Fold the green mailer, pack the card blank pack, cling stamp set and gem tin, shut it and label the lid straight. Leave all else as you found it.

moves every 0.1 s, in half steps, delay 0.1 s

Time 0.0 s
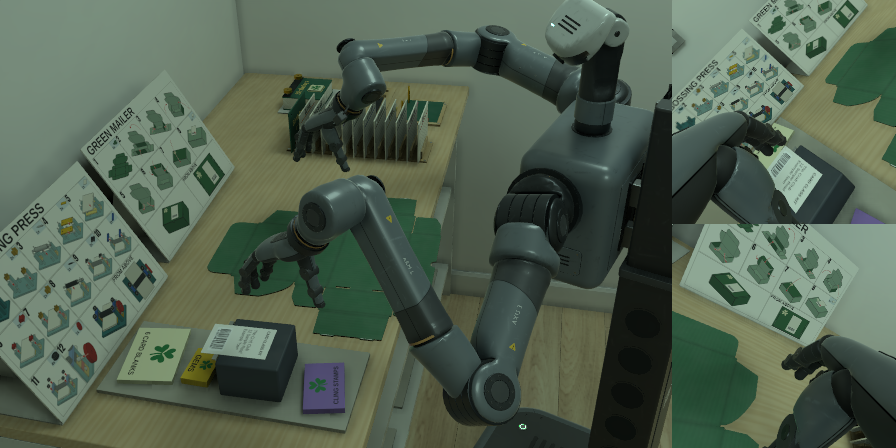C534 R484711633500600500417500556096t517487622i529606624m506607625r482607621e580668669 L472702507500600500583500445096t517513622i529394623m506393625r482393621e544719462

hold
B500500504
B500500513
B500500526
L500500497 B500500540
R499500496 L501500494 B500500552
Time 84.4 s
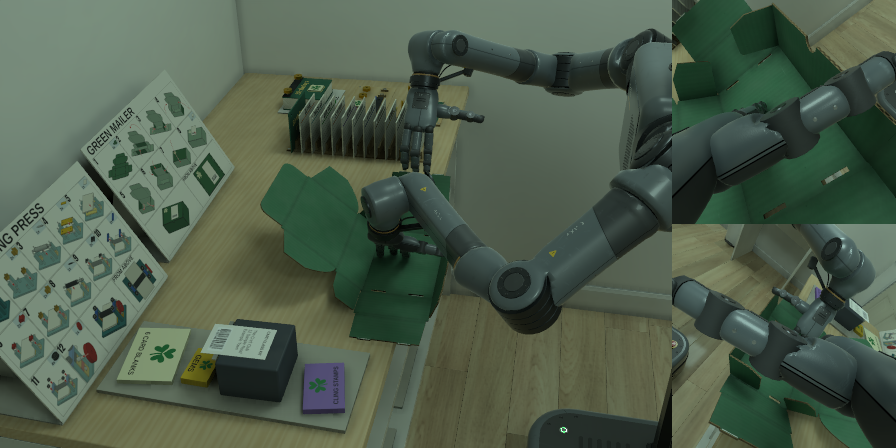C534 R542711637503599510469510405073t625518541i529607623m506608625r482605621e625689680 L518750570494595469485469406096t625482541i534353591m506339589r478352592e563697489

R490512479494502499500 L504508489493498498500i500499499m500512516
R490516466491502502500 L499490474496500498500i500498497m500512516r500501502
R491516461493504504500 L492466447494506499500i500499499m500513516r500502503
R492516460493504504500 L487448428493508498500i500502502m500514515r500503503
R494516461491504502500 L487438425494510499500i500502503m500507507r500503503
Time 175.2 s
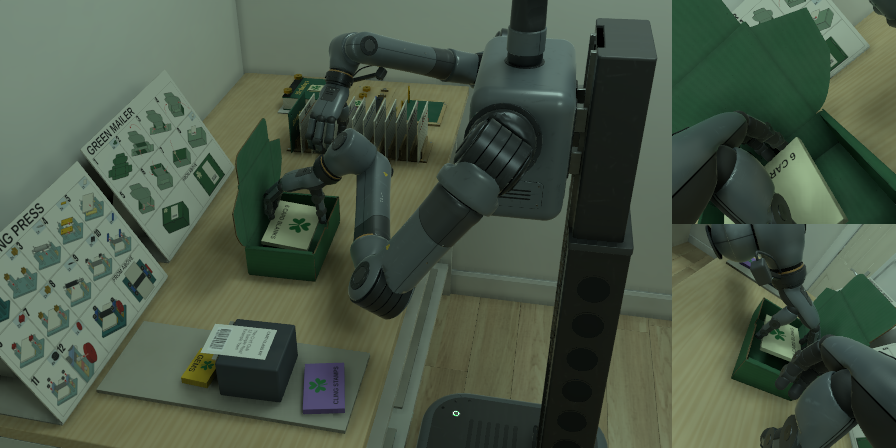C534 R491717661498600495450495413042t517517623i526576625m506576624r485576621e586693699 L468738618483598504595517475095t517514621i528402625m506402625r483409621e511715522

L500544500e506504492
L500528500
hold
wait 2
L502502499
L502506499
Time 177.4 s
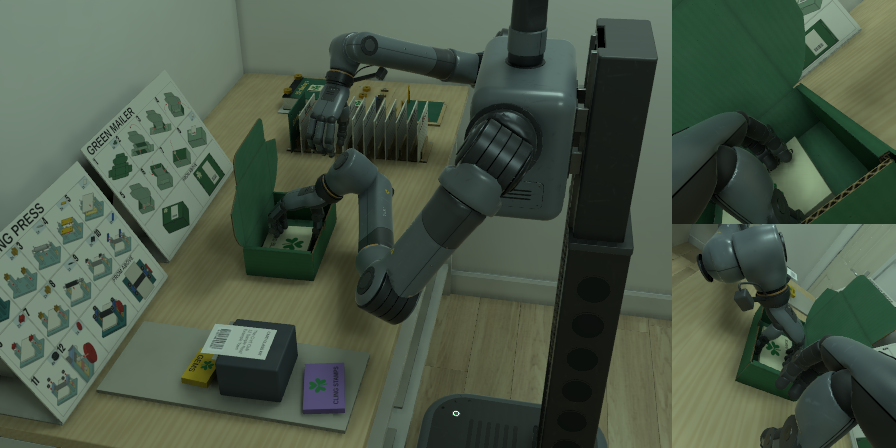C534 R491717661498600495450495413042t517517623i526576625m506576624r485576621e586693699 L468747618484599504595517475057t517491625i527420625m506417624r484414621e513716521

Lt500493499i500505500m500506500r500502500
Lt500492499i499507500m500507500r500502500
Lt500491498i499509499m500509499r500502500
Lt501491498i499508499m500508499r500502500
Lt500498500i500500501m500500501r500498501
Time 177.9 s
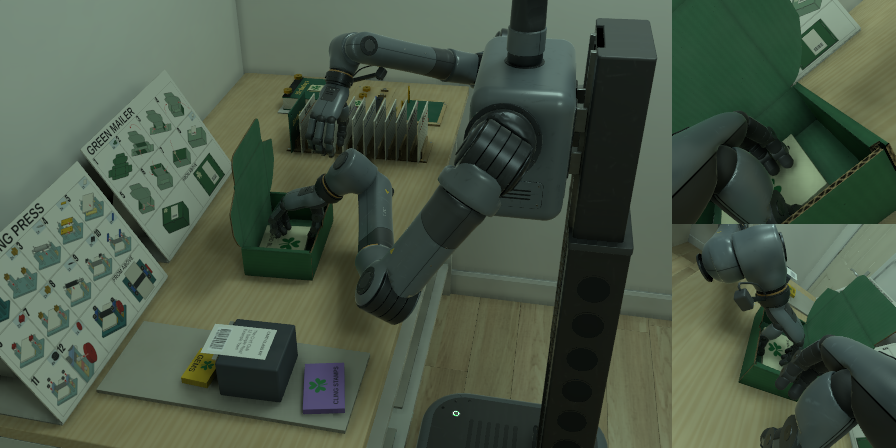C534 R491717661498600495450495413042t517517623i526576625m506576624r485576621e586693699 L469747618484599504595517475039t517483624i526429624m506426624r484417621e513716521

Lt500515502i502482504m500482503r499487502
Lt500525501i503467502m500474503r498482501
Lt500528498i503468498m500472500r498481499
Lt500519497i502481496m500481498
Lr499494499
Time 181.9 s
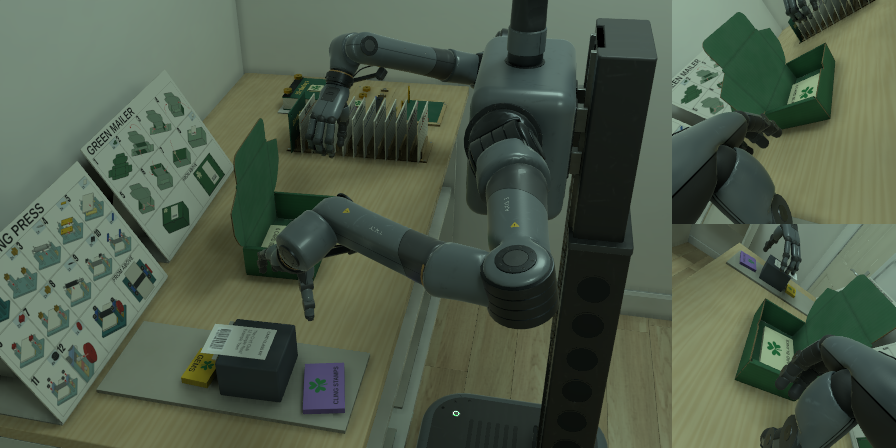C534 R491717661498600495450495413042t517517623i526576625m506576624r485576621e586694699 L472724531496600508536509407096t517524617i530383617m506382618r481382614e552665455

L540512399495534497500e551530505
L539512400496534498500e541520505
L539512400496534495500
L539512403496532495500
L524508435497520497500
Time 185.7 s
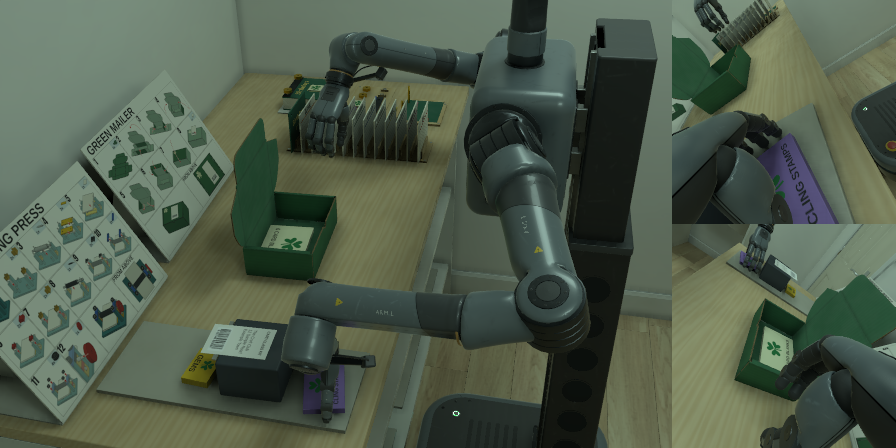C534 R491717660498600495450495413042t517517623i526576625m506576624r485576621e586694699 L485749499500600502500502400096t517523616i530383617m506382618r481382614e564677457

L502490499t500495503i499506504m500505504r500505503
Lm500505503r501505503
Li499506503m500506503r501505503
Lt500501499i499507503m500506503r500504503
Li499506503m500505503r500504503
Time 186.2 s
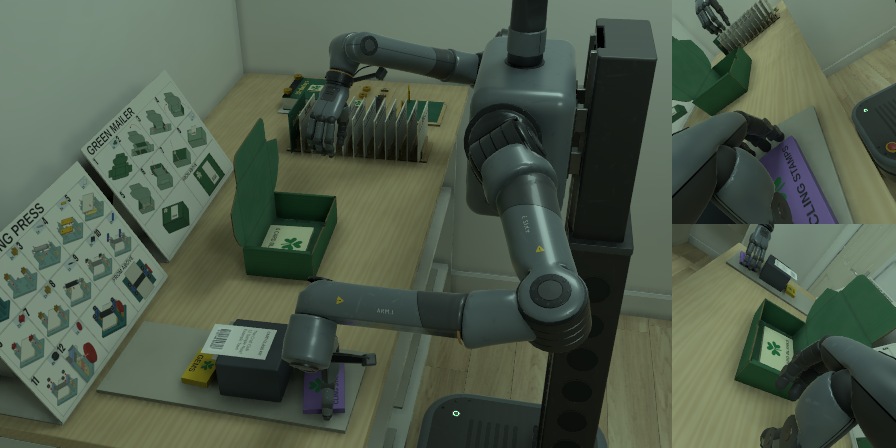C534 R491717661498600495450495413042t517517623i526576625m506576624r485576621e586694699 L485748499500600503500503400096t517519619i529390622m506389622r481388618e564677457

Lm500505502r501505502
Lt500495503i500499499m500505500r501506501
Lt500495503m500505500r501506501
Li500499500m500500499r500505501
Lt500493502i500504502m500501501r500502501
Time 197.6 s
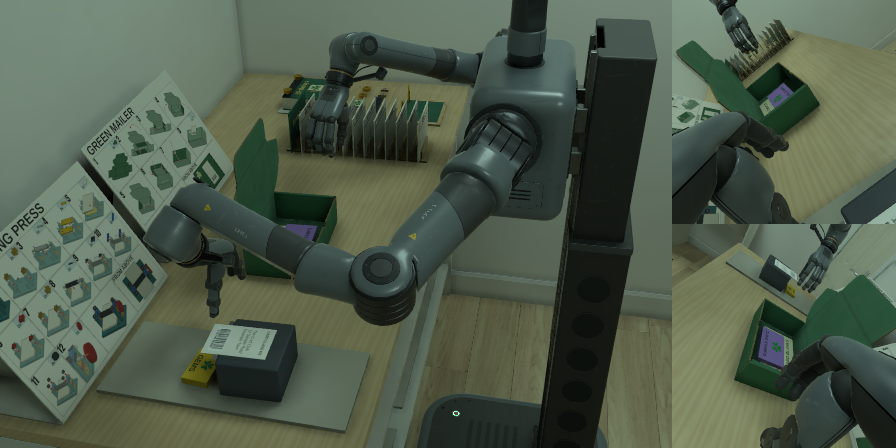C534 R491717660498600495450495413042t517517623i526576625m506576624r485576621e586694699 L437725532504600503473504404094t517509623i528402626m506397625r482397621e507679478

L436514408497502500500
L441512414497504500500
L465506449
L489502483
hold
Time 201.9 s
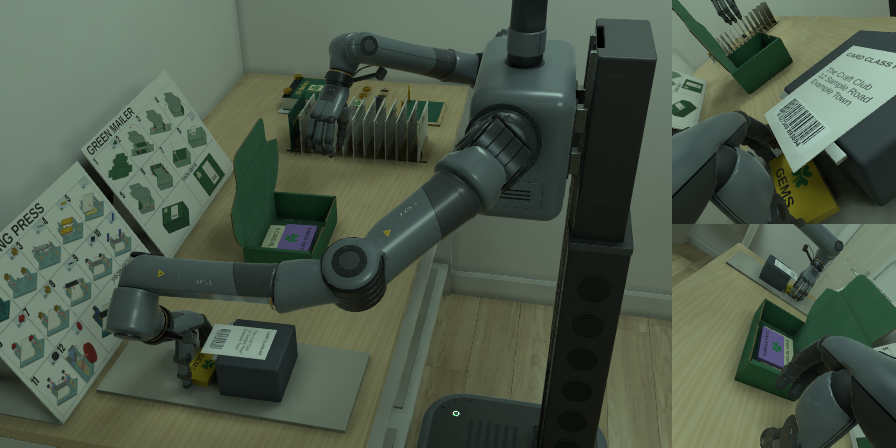C534 R491717660498600495450495413042t517517623i526576625m506576624r485576621e586694699 L428747515509600500471503404078t517498624i528402626m506406625r483408621e499684491

Li500504501m500509500
hold
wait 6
L499494498
L499490498
L496488501501502502500
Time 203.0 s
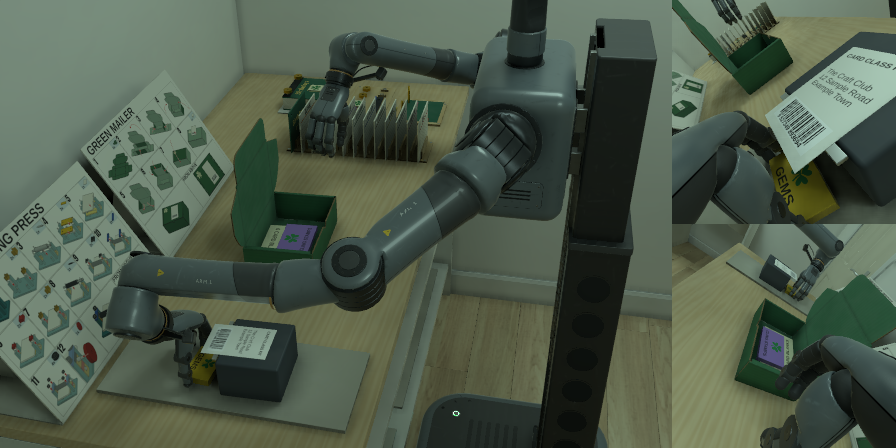C534 R491717660498600495450495413042t517517623i526576625m506576624r485576621e586694699 L427746515509600500471503404076t517498624i528404627m506406625r483408621e499684491

L493490504503502503500
L487490506502500506500
L481490505502498509500
L480490507503500510500
L481488505503500510500
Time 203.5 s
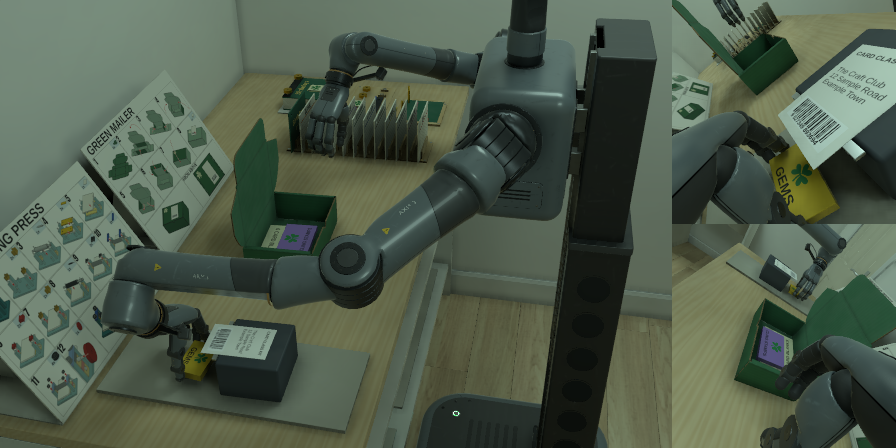C534 R491717661498600495450495413042t517517623i526576625m506576624r485576621e586694699 L424744516504600502471503404076t517498624i528404627m506406625r483408621e498683492

L487464503
L496436501
L500424500
L503426500
L508434509
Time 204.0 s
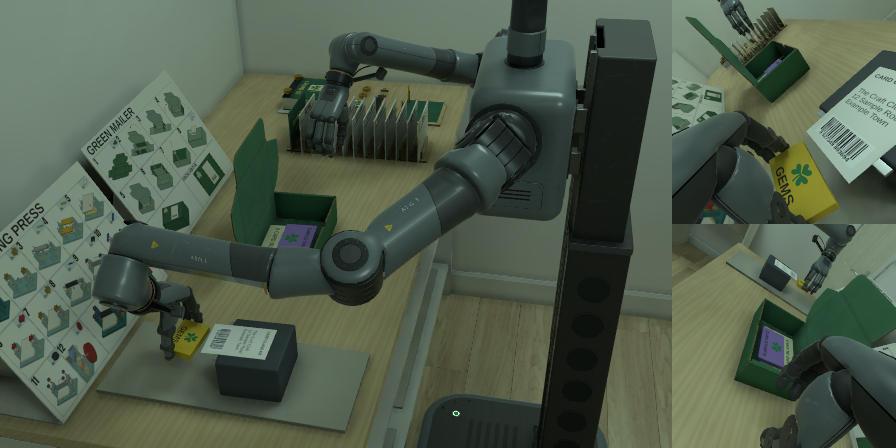C534 R491717660498600495450495413042t517517623i526576625m506576624r485576621e586694699 L422728517500600503471503404076t517498624i528404627m506406625r483408621e498679489

L518446524
L536470546502498499500e527498467
L552490566t499489500i501502500
L562500574502498499500
L563500575500496500500
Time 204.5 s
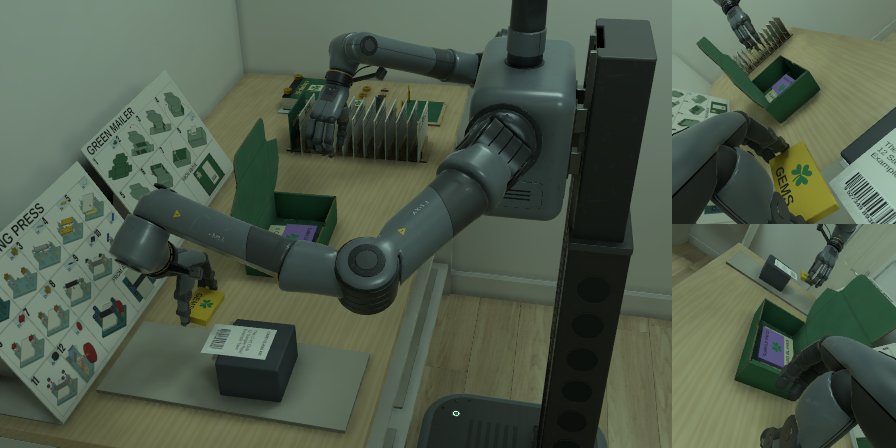C534 R491717660498600495450495413042t517517623i526576625m506576624r485576621e586694699 L432721530500600504472504404076t516499624i528406627m506406625r483408621e505679480

L560500575
L560500575502498499500
L560500575502498499500
L560500575502498499500e514506491
L557498578502496499500e507504496
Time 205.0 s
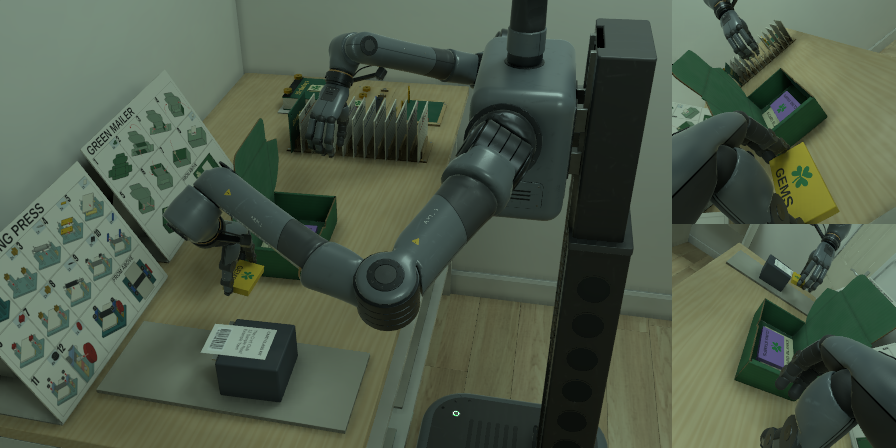C534 R491717660498600495450495413042t517517623i526576625m506576624r485576621e586694699 L447721548500600503474503403076t515499624i528406627m506407625r483408621e510682477

L553498579t502487501i501499500e500506503
L548500582
L542500585500498500500
L539498587501496502500i500502500r500501500
L538500589
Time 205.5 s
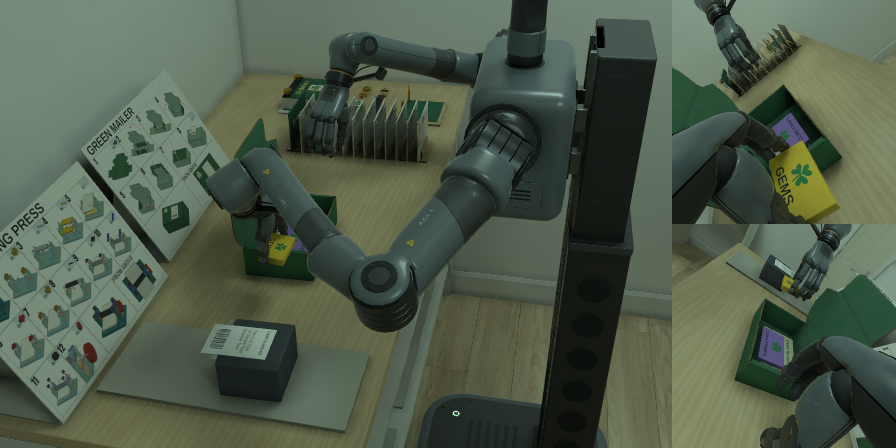C534 R491717660498600495450495413042t517517623i526576625m506576624r485576621e586694699 L460721570501600503477503403077t517498624i528404627m506406625r483408621e509684479

L529502591502498499500
L517506592502498499500
L511508595
L513508593501496502500
L513508593
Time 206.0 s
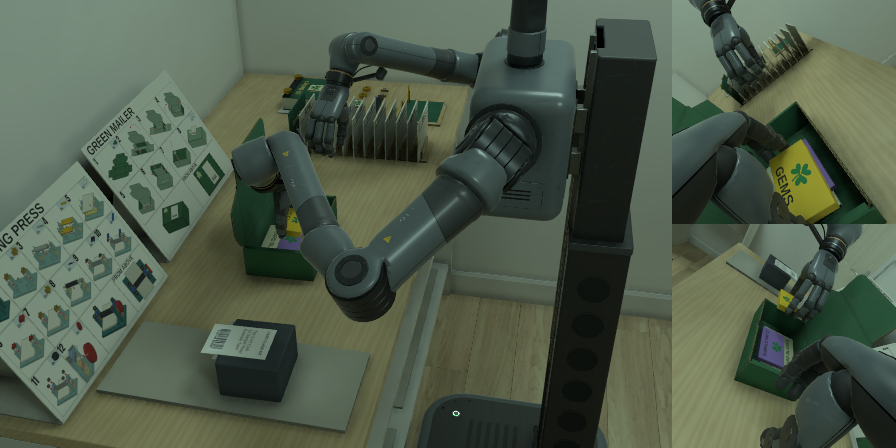C534 R491717661498600495450495413042t517517623i526576625m506576624r485576621e586694699 L466723595501600503479504402076t517498624i528405626m506406625r483409621e501690492

L513506588
L509504555500498500500
L503502519
hold
hold
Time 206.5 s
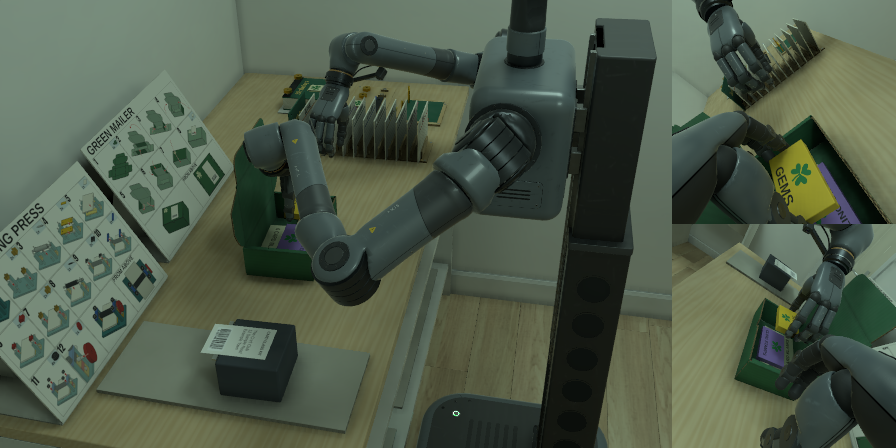C534 R491717661498600495450495413042t517517623i526576625m506576624r485576621e586694699 L468724610501600503481503402076t517498624i528405626m506406625r483409621e496693505

Lt499489500m500509499
hold
L498510501
L493528501
L493544501t500488501i501503501m500510500r500501500
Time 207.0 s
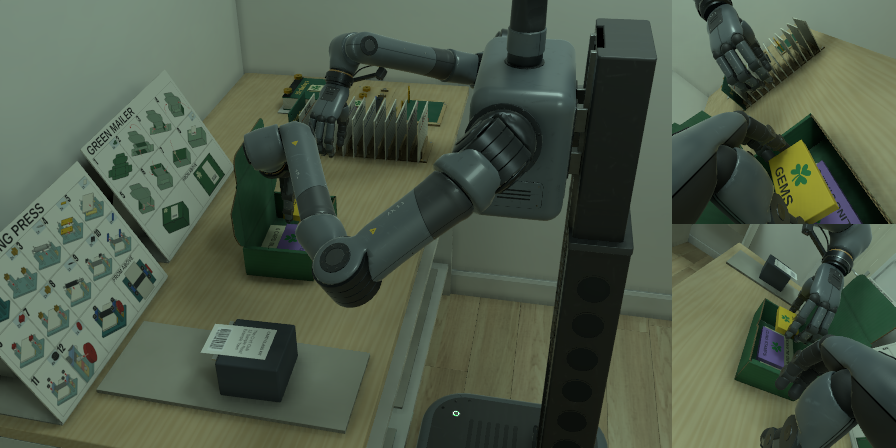C534 R491717661498600495450495413042t517517623i526576625m506576624r485576621e586694699 L468727610501600503481503402076t516498624i528405626m506406624r483409621e496694505

L494550502
L498550501
L500550500
L500540500
L500518500
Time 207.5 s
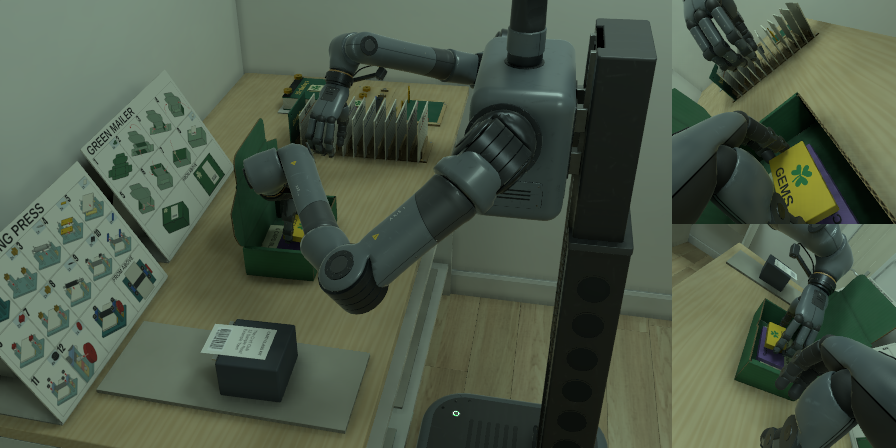C534 R491717661498600495450495413042t517517623i526576625m506576624r485576621e586694699 L467739610501600503481503402076t516498624i528405627m506406625r483409621e499698506

hold
hold
hold
L500502500
L500506500
L500510500t501487500i501502500
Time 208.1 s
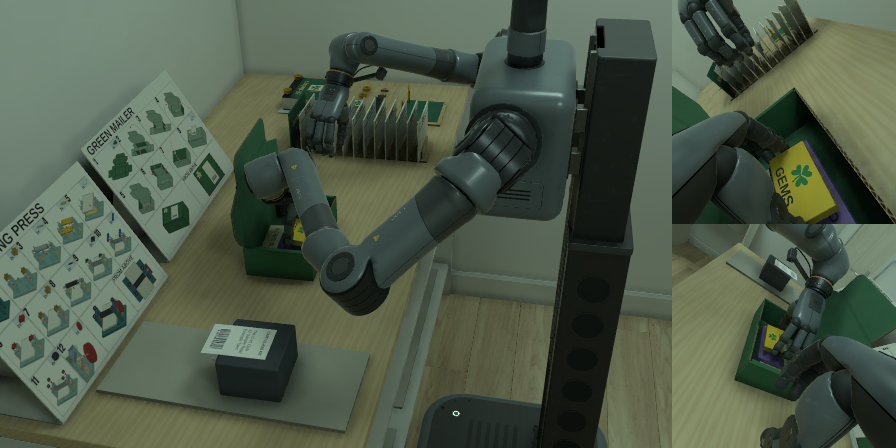C534 R491717661498600495450495413042t517517623i526576625m506576624r485576621e586694699 L467741610501600503481503402076t516498624i528405627m506406625r483409621e499698506

L500512500
L500512500
L500512500
L500510500
L501510502
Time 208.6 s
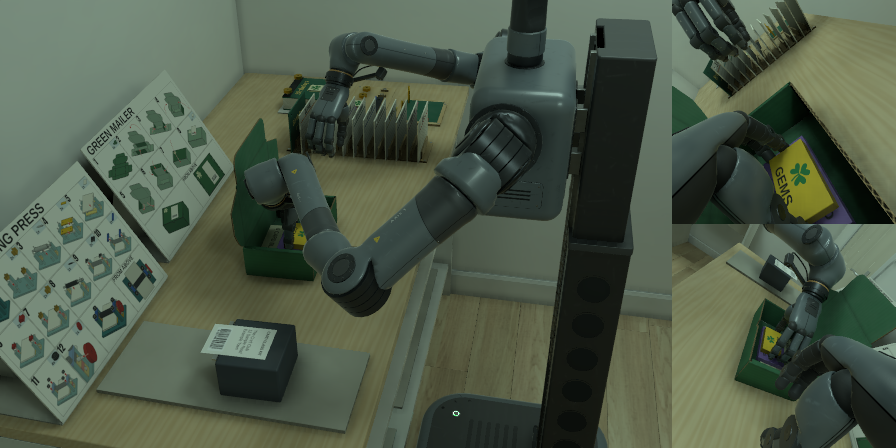C534 R491717661498600495450495413042t517517623i526576625m506576624r485576621e586694699 L467743610501600503481503402076t516498624i528405626m506406625r483409621e500699506

L500500500
hold
hold
hold
hold
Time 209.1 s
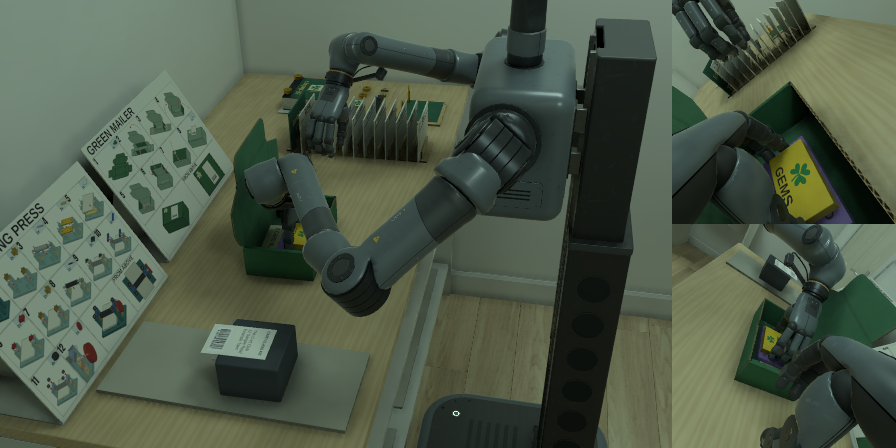C534 R491717661498600495450495413042t517517623i526576625m506576624r485576621e586694699 L467743610501600503481503402076t517498624i528405626m506406625r483409621e500699506

hold
Lt500493501i500501500m500505500
Lt500499500i500501500m500501500
Lt500501500i500499500m500499500r500499500
Lt500502500i500498500m500498500r500498500
Lt500502500i500497500m500498500r500497500
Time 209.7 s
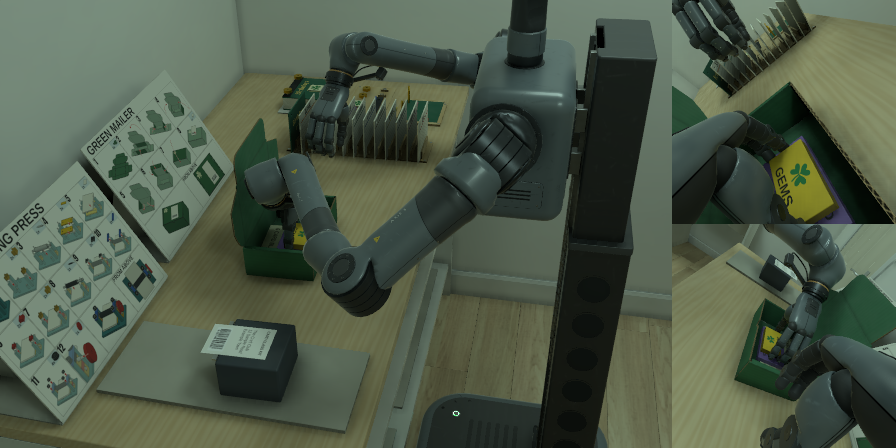C534 R491717661498600495450495413042t517517623i526576625m506576624r485576621e586694699 L467743610501600503481503402079t516500624i528404626m506405625r483409621e500699506

Lt500502500i500497499m500497500r500496500
Lt500507500i501495499m500494500r499491500
Li501494499m500495500
hold
Li500497499
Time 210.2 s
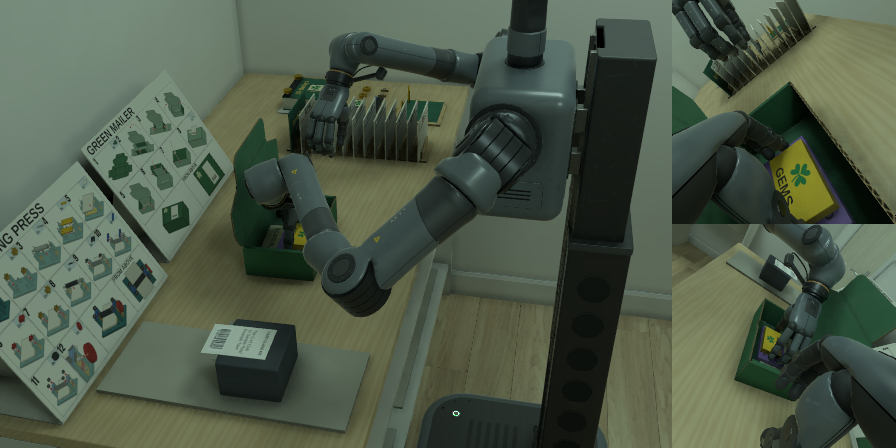C534 R491717661498600495450495413042t517517623i526576625m506576624r485576621e586694699 L467743610501600503481503402092t516508623i529399625m506399625r483399621e500699506

Li500499500
Li500502501
hold
hold
L502482499
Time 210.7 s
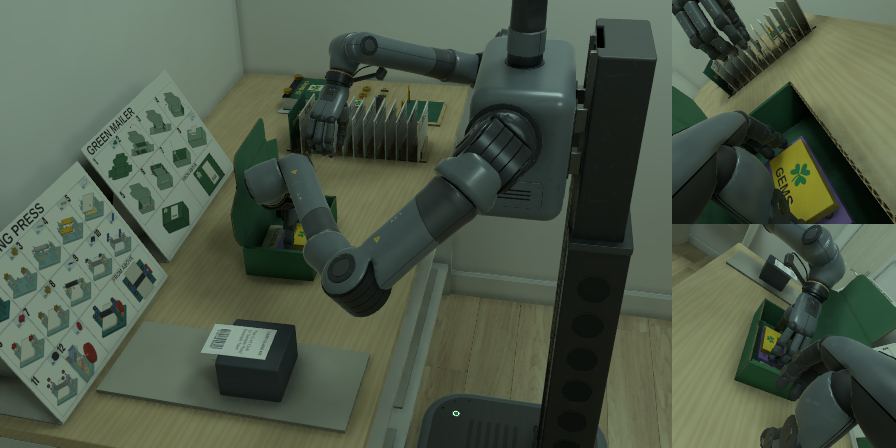C534 R491717661498600495450495413042t517517623i526576625m506576624r485576621e586694699 L467743610501600503481503402093t516508623i529399625m506399625r483399621e500699506

L502464499
L500448500
L502438499
L499430498
L502432499
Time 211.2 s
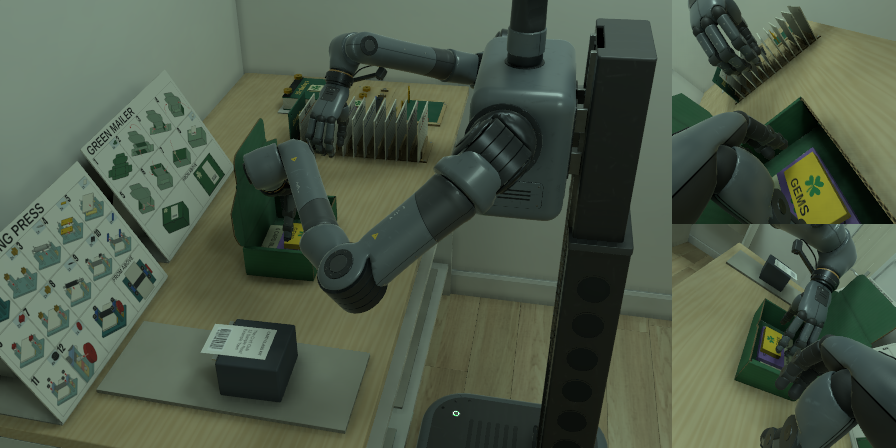C534 R491717661498600495450495413042t517517623i526576625m506576624r485576621e586694699 L467731610500600504481504402093t516508623i529399625m506399625r483399621e497695505

L500456500
hold
hold
hold
hold
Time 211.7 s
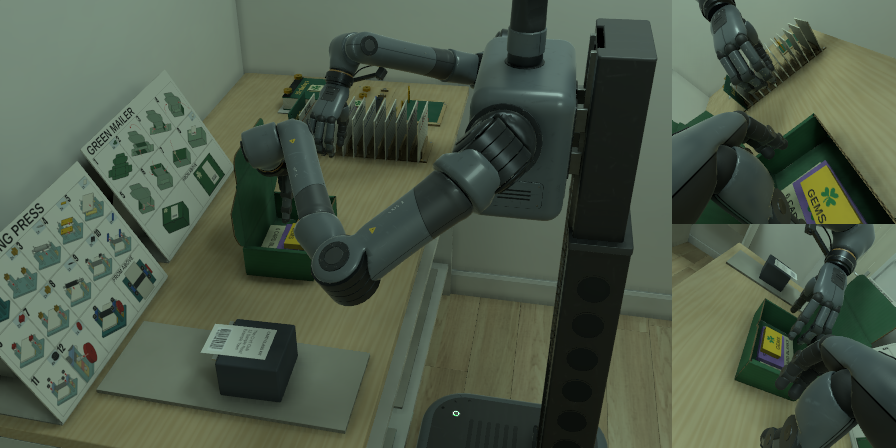C534 R491717661498600495450495413042t517517623i526576625m506576624r485576621e586694699 L467724610501600503481504402093t516508623i529399625m506398625r483399621e496693505

B499500500
B491500500
B479500500
B472500500
B477500500
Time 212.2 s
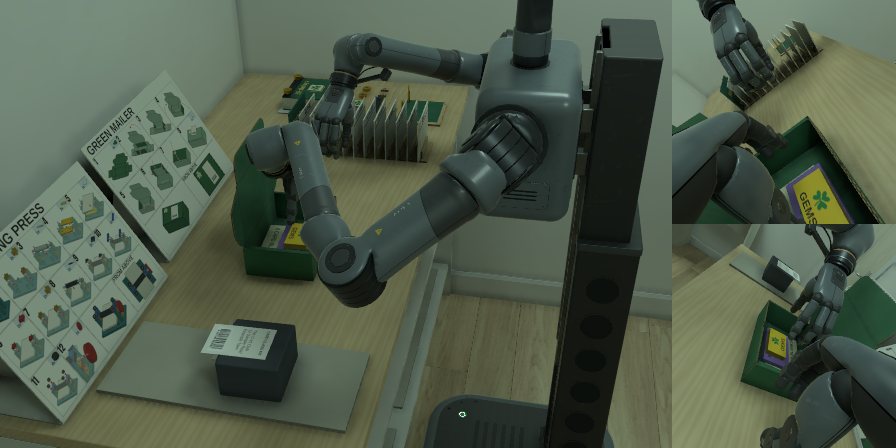C534 R497718659498600495450495413042t517517623i526576625m506576624r485576621e592694698 L474724608501600503481504402093t516508623i529399625m506398625r483399621e503693504

B489500500
hold
hold
hold
hold
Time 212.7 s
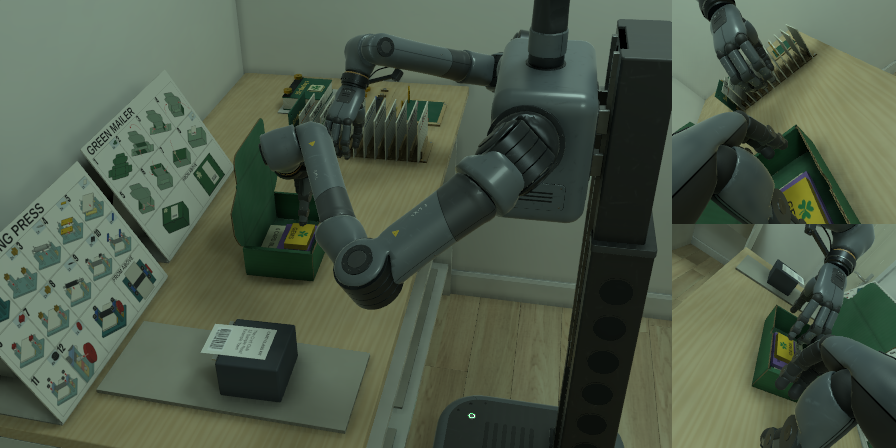C534 R499718658498600495450495413042t517517623i526576625m506576624r485576621e595694697 L476724607501600503481503402093t516508623i529399625m506398625r483399621e505693503

hold
hold
hold
hold
hold
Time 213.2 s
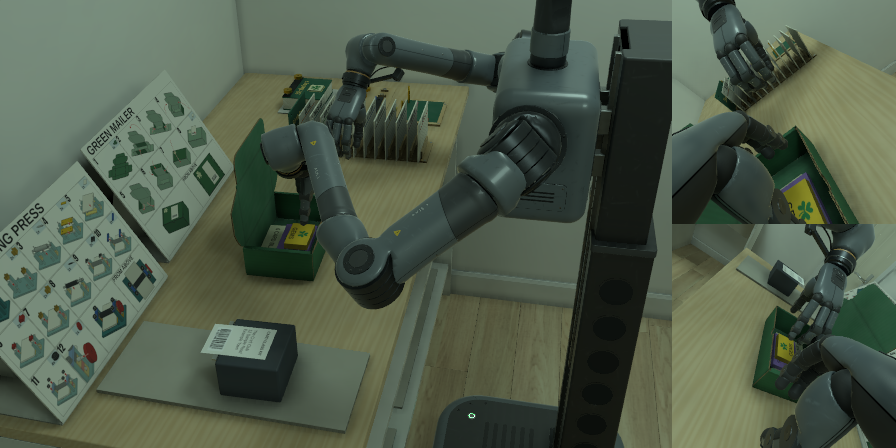C534 R500718658498600495450495413042t517517623i526576625m506576624r485576621e595694697 L476724607501600503481504402093t516508623i529399625m506398625r483399621e505693503

R484488503495500504500t500504500i500496500m500496500r500496500 L505494496503476503500t501504499i500496499m500496500r500496500
R462476508490502506500t500505500i499494500m500495500r500495500 L503492495507452505500t501509496i501491496m500490497r499490498
R452472511488502507500m500495500r500495500 L504492492508442504500t500514493i502484492m500486494r499486494
R454474510488502507500t500504500i499494500m500495500r500495500 L504492492508440504500t500512494i502485492m500488493r499489494
R454474510486502509500t500504500i499494500m500495500r500495500 L505492493507440505500i501487493m500493496r499493496
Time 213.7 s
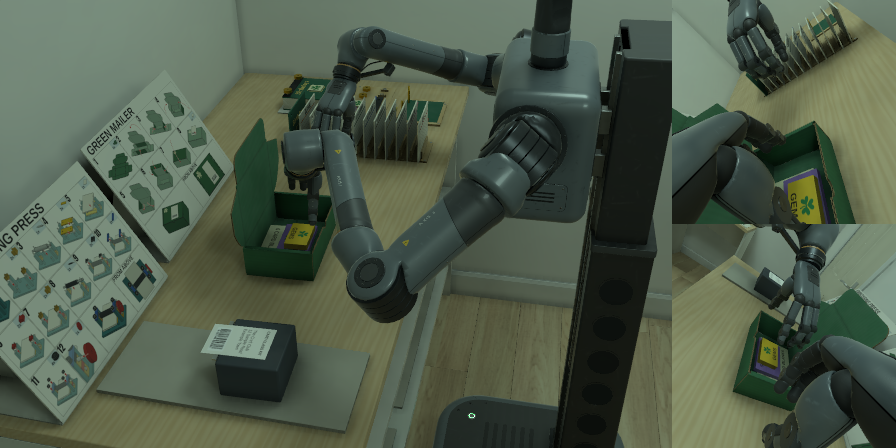C534 R492713660494599488450487414032t517522624i526570625m506571624r485571621e590694696 L477722606496600507514508401096t517519618i529390622m506387621r481387617e509696498

R455474512486502509500t500504500i499494500m500495500r500495500 L506490495507442505500i501492495
R455474512488502507500t500504500i499494500m500495500r500495500 L505490496508442506500i501494496
R454474510488502507500t500504500i499494500m500495500r500495500 L503492495508442506500
R454474510488504507500t500504500i499494500m500495500r500495500 L503492495507442505500
R455474512488504507500t500505500i499493500m500495500r500495500 L503490495507442505500
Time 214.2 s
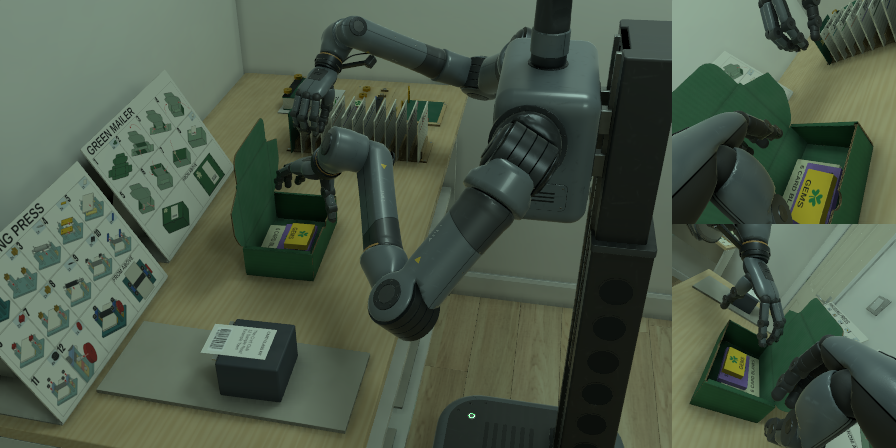C534 R480706662486596477450473418017t517528624i525560625m506563625r486563621e580695695 L478720605487599510563516424096t517524616i530383619m506382618r481383615e518705497

R455474512488502507500t500505500i499493500m500495500r500495500 L503492495507440505500
R454474510488502510500t500505500i499494499m500495500r500495500 L503492495507440505500
R454474510489502509500t500505500m500495500r500495500 L503494495507442505500
R458476509488502507500t500505500m500495500r500495500 L503494495507446505500
R474484506t500505500m500495500r500496500 L502496499503466503500
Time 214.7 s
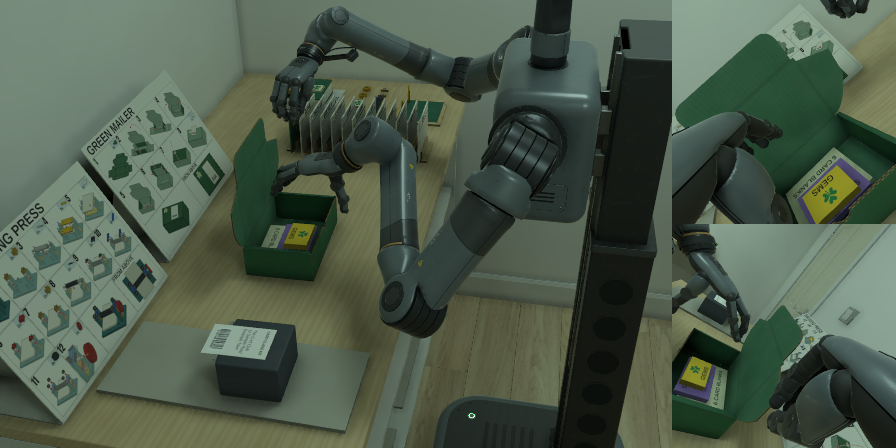C534 R467698665479592467451460422002t517535624i524552624m506555625r487555621e570694692 L479718603478597508592524469096t517524616i530383619m506382618r481383615e522714509

Rt500505500m500497500 L500498500
Rt500505500 L500500500497498500500
Rt501510496i500494498m500497498
Rt503523489i499486494m500493496
Rt504527486i499483492m500492495 L500500500
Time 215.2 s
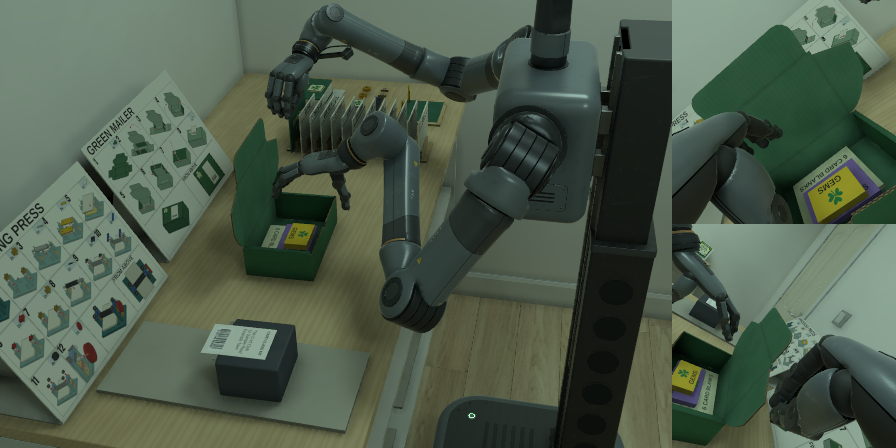C534 R465697665477591465451458424000t516543622i524551624m506550624r487552621e567694691 L479717603476597505595524479096t517524616i530383619m506382618r481383615e523716514

Rt503518492i499488495m500495498
R500500500t502509496i499493497m500498499
Rt501500500i500498500m500500501
Rt500499500i500499500m500501501
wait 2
R484492490 L473504515505496525500
R466482479m500500499 L448508531510492549500
R458478472m500499499 L437514537512490561500
